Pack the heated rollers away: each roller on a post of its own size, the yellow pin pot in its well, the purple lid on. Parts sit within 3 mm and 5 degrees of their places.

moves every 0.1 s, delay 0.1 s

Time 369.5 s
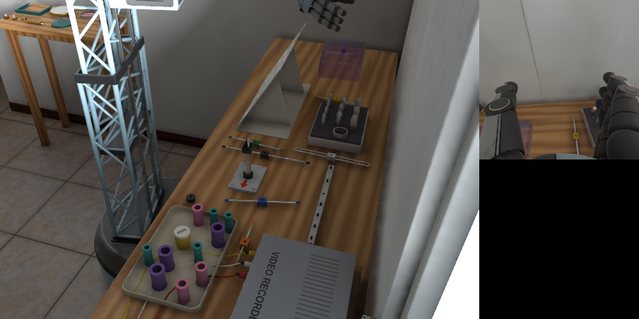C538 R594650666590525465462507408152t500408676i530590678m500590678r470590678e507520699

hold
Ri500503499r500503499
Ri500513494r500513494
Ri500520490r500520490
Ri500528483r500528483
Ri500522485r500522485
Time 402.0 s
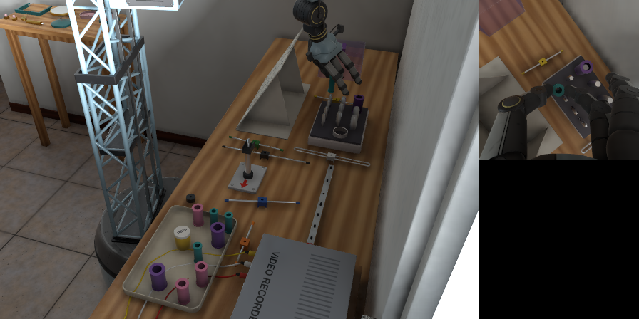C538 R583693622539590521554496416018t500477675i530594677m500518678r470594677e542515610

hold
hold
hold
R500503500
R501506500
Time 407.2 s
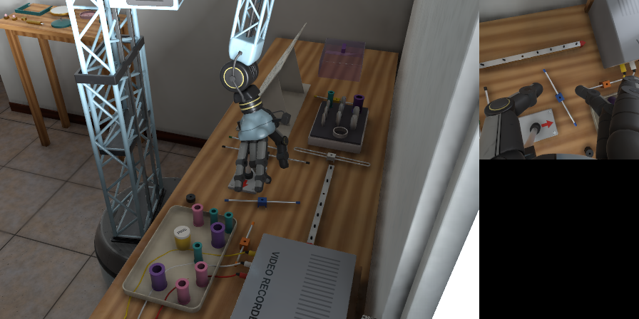C538 R524701498534589469440495420062t500457676i530617664m500541678r470625657e518527539

R459500462500515500500i500505496e479503478
R460501462500514500500
R460501462499514500500
R459501462499514500500i500505496
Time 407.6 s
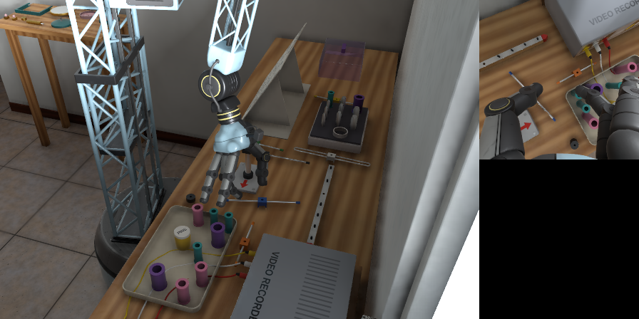C538 R507702481527589462424495435062t500457676i530618663m500541678r470625657e508528528

R460501462500514500500i500505496e474504479
R460501462500514500500e474505480
R460501462499514500500e474504481
R459500462499513500500i500502498e472504481
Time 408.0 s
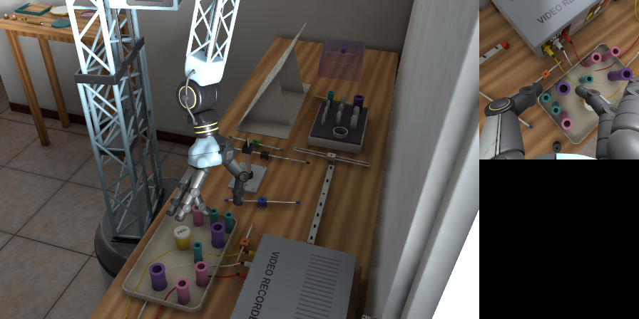C538 R489702464518589457412496453062t500457676i530623658m500541678r470625657e497529518

R459500462500512500500e472505482
R460500461500512500500
R461502463500512500500
R463503465499510500500
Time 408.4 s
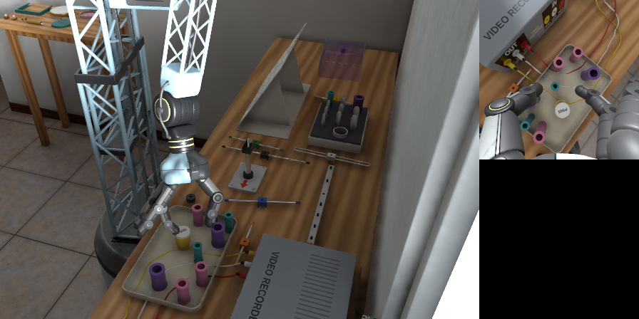C538 R472703447510588455405496470062t500457676i530623659m500541678r470625657e484531510

R468505469499508500500
R474508475500507500500
R480512482500506500500
R486513487499505500500
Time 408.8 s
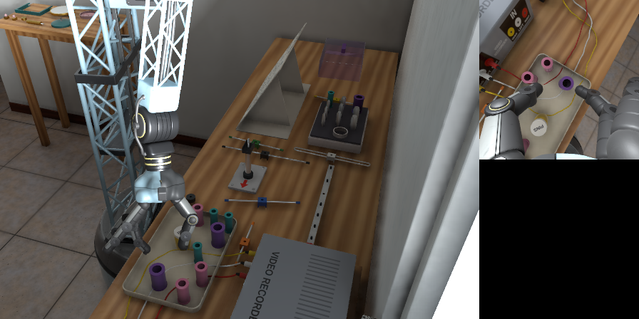C538 R458705434504589454402496483062t500457676i530623659m500541678r470625657e471535503

R493512493
R497508497
R499504500
hold
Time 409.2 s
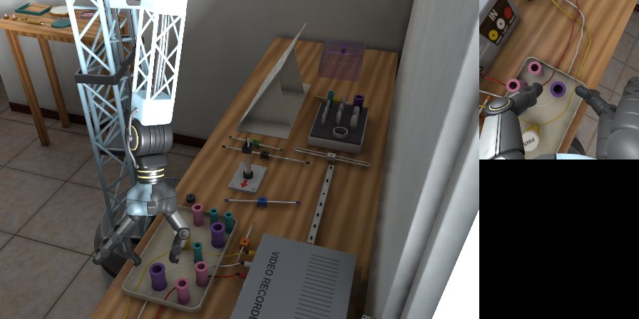C538 R454710430502588453401496488062t500457676i530623659m500541678r470625657e469541501

hold
R500500500
hold
hold
hold
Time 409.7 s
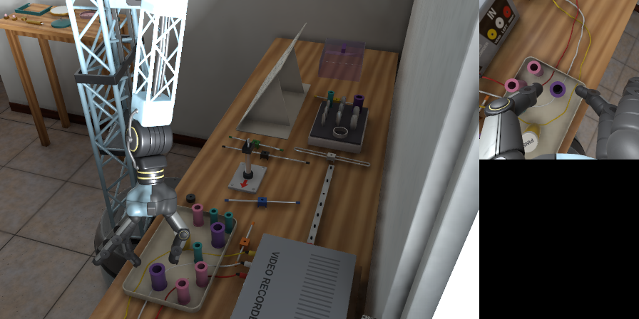C538 R454711430502588453401496488062t500457676i530623659m500541678r470625657e469541501

R500506500t500503500i500502498m500496500e506507500
R501512500t500507500m500493500e507512499
R501517500t500510500m500490500
R500518500t500512500m500489500
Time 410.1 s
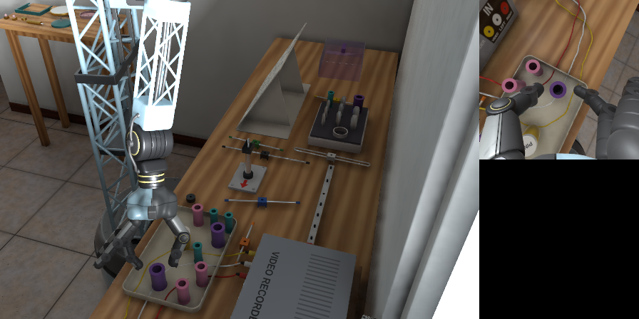C538 R454714430502588453401496487054t500460676i530622659m500537678r470625657e471544500

R500514501t500512500m500488500
R501509501t500501500m500498500
Rt500504499i500501499m500493498r500497503
R500501500t500507498i500497503m500489497r500493506
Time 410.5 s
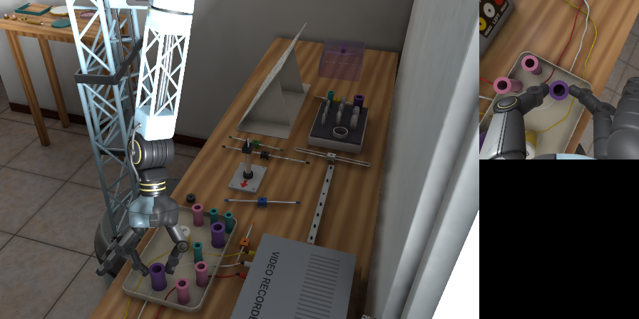C538 R454720430502588453401496487036t500469676i530622659m500528678r470625657e471550499

Rt500509498i500493506m500487497r500493506
Ri500491507r500492506
Rt500508498i500491507m500489497r500492506
Ri500493505r500492506
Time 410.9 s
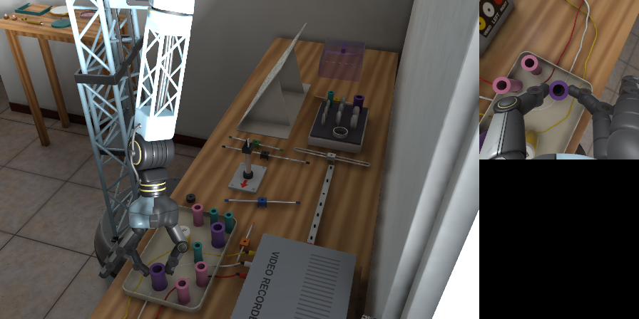C538 R454720430502588453401496488031t500471676i530614666m500525678r470616664e471550499

R500499500r500492505
R500495500i500497502r500492505
R500490500i500497502r500492505
R500482501r500492505
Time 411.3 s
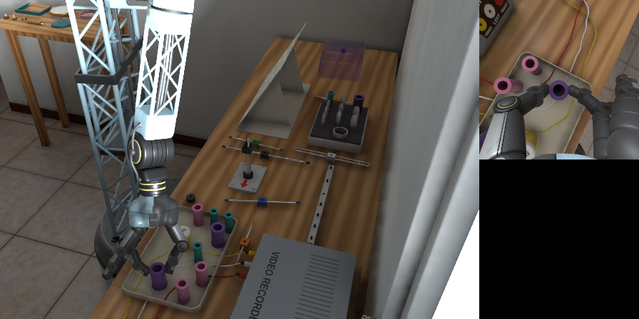C538 R454718430502588453401496488031t500471676i530609670m500525678r470606670e471550499

R500476502
R503471504500499500500
R508471510501497500500
R518475520500494500500e513474513
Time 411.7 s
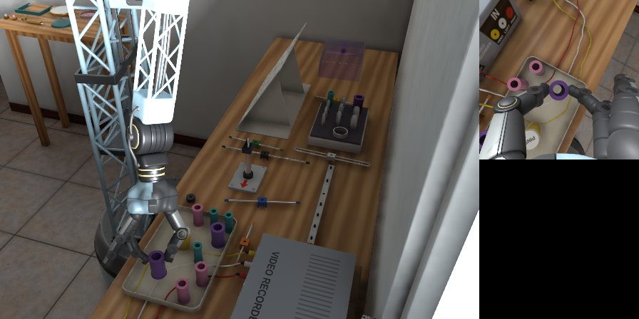C538 R455708431503588453401496486031t500471676i530607671m500525678r470600675e470540501

R526482530500492500500e523479516
R534488537500491500500e529484518
R536492540500490500500e531488519
R536494541500489500500e531490519
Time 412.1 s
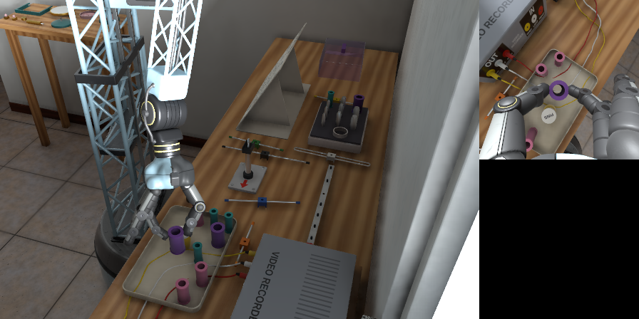C538 R467701445509588453403496475031t500471676i530607671m500525678r470600675e478531508

R537496542501488500500e529491519
R537496542501488500500e528492519
R537496542500488500500e527492520
R537495541500487500500e525493520
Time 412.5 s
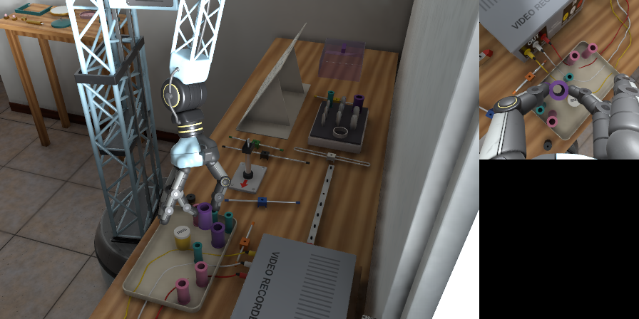C538 R482698463516588456409496458031t500471676i530607671m500525678r470600675e492527517

R537496541500487500500e525494521
R536496541500487500500e524494521
R536496542501487500500e523494522
R537495542501486500500e522494523
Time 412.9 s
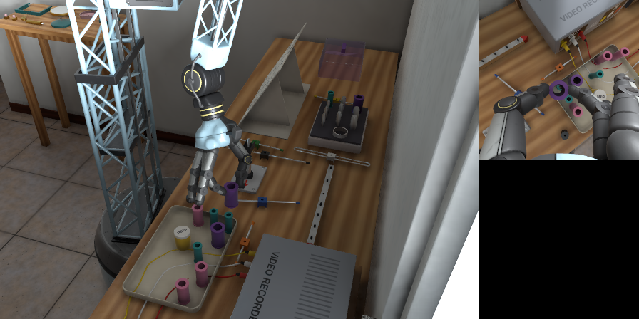C538 R498697481524588459419495441031t500471676i530607671m500525678r470600675e503524526

R537495541500486500500e522494524
R536496541500486500500e521495524
R536496541501486499500e520495525
R537496541501486499500e520494526
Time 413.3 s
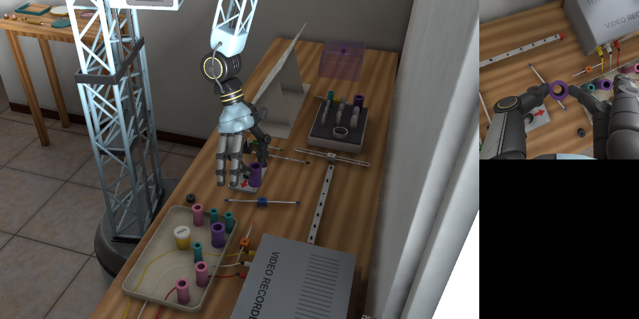C538 R514695499532588465433495426031t500471676i530607671m500525678r470600675e514521537

R537495541500485500500e518494526
R537495541500485500500e517493526
R537496541500486500500e516494527
R536496541500486500500e515494527
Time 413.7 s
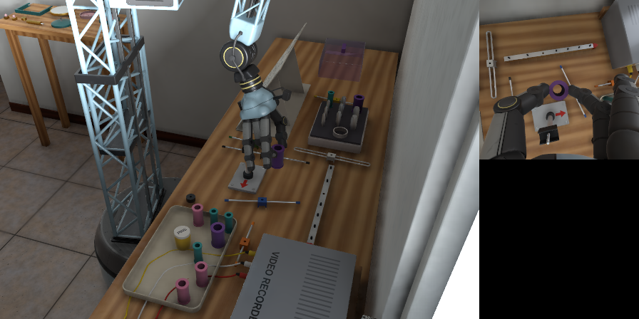C538 R530693517539588473451495413031t500471676i530607671m500525678r470600675e522519549

R536495541501486500500e513493527
R537495541501486500500e512493528
R537495541500486500500e511494528
R537495541500486500500e509494526
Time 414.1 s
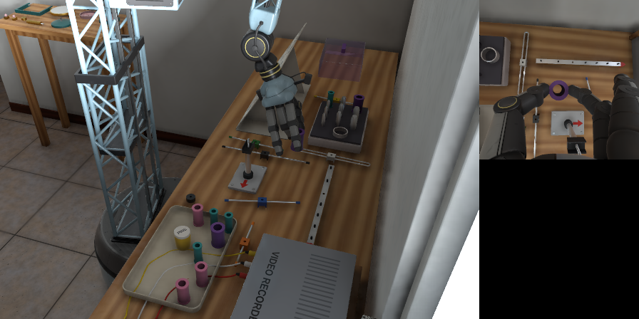C538 R546691535543588482470495405031t500471676i530607671m500525678r470600675e528516562

R537495541501486499500e509494525
R537496541501486500500e508495525
R537495540500486500500
R537495541500487500500
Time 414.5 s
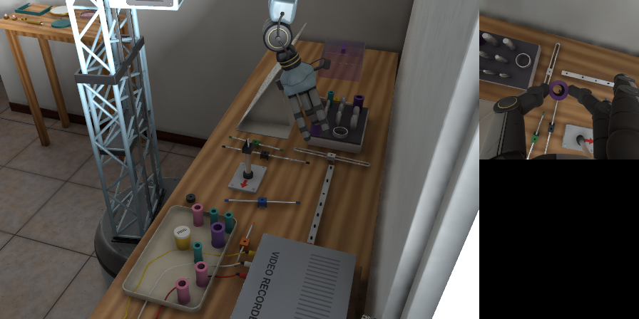C538 R562689553546588492490496401031t500471676i530607671m500525678r470600675e533513574

R537495541500488499500
R537495541500488499500
R537495541500488500500e504497520
R537495541501488500500e504498518
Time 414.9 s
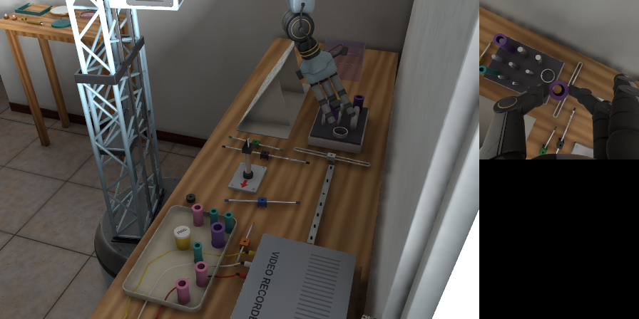C538 R577687571547588500508495400031t500471676i530607671m500525678r470600675e535511584

R537495540501488500500
R536497539500489500500
R534499537500491500500
R529503534500492500500
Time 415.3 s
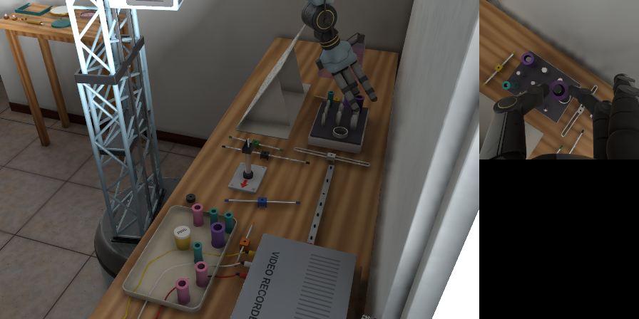C538 R593686589546588508525496403031t500471676i530607671m500525678r470600675e537511591

R524508527500493500500
R516513518501495499500
R510516511501497499500
R503514504e508514505
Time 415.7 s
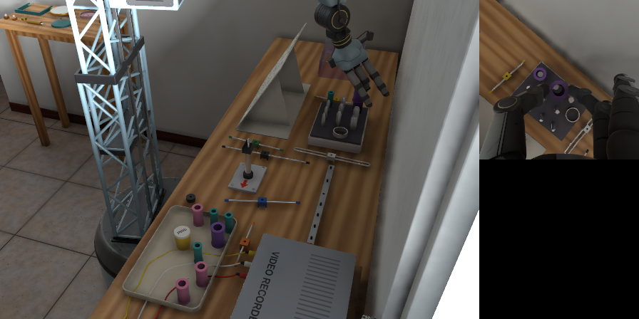C538 R602690599545588512533496406031t500471676i530607671m500525678r470600675e540516594

R501509501
R499505500
hold
hold
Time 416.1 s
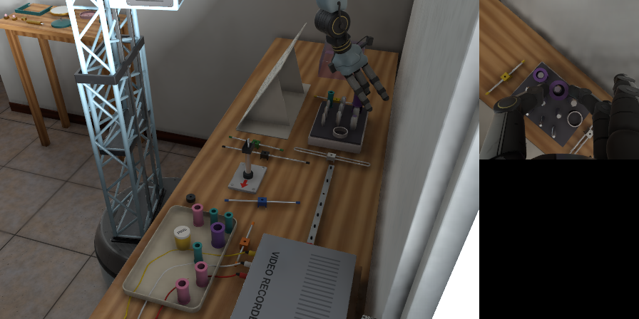C538 R603693600545588513534496406031t500471676i530607671m500525678r470600675e542520595

R500499500
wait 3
R499503500
R499506500
R499508500
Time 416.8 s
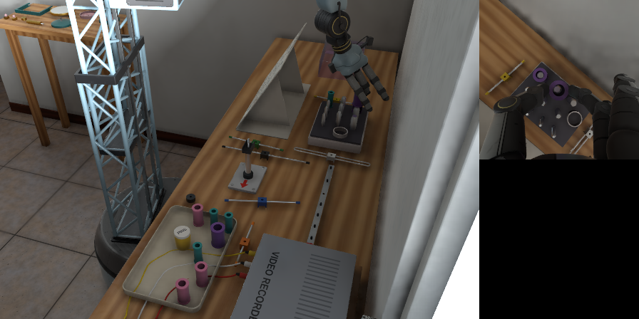C538 R603694600546588513534496406031t500471676i530607671m500525678r470600675e543520595

R500508500
R500510500
R500513500
R500517500
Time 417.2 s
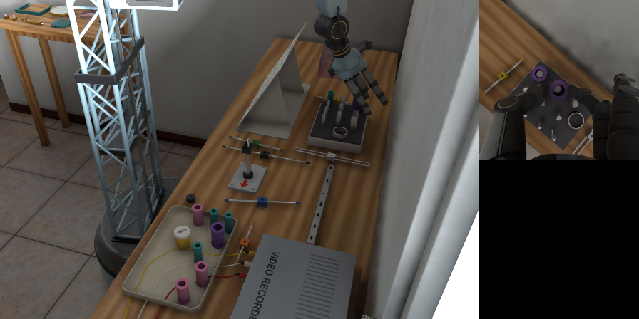C538 R602698600545588513534496406031t500471676i530607671m500525678r470600675e544524595

R500520500
R499519500
R500515500
R500511500
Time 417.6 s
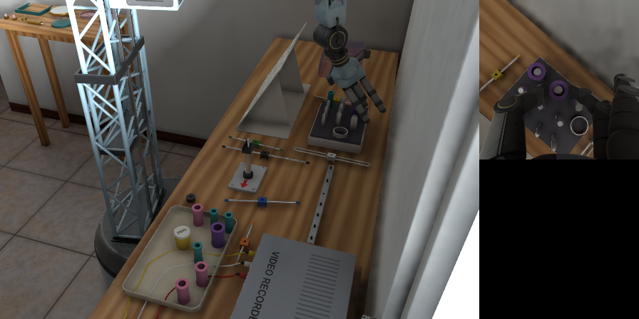C538 R602706600545588513534496406031t500471676i530607671m500525678r470600675e547531596

R500507500
hold
hold
hold
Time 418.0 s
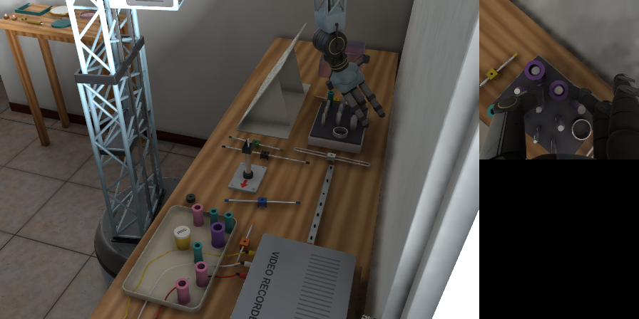C538 R602709600546588513534496406031t500471676i530607671m500525678r470600675e549534596

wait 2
Rt500504499m500494498
R500498500t500499500m500499500
R500494500m500501500
R499490499t500499500e497491503
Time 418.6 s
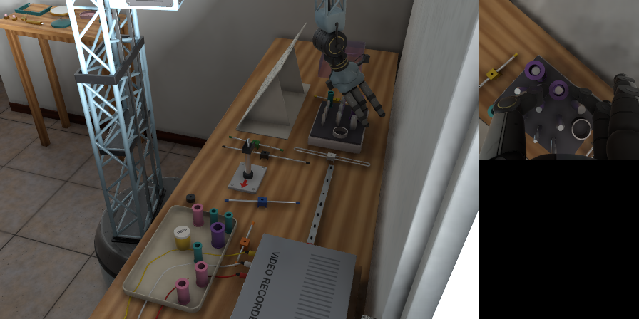C538 R603708600546588513534496406033t500470676i530607671m500526678r470600675e548534596

R498486498500501500500t500499500m500501500
R496483495500502500500t500499500m500501500
R489482485500504500500t500495500i500501499m500505500r500502499
R480485475500506500500t500492500i500509493m500509500r500513492
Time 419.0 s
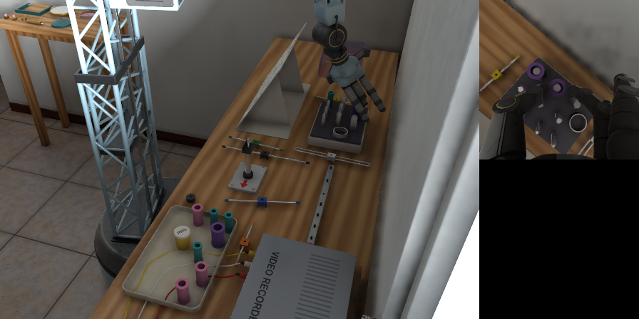C538 R601702598546588512532496405036t500469676i530607671m500528678r470600675e546529597

R474490466500508500500t500491500i500514490m500510500r500515491
R470496460500509500500t500494500r500514491e494493483
R468499456500511500500i500510492r500511492e494495481
R467501456500511500500i500506495r500507494e495499481
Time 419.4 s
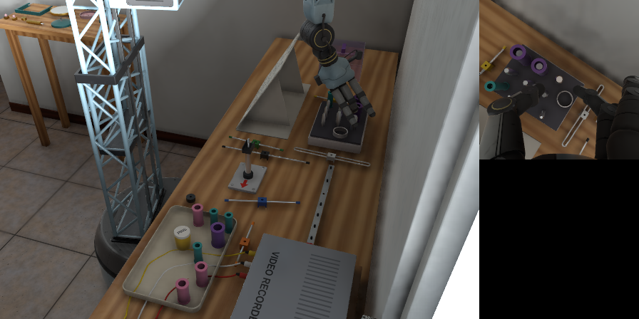C538 R590698583547588506520496402054t500460676i530619662m500538678r470615665e543523591

R466501456500511500500r500505495e494500479
R467501457500512500500i500502498r500505496e494501478
R467502457500513501500r500508492e493501477
R467502456500513501500i500501499e492502475
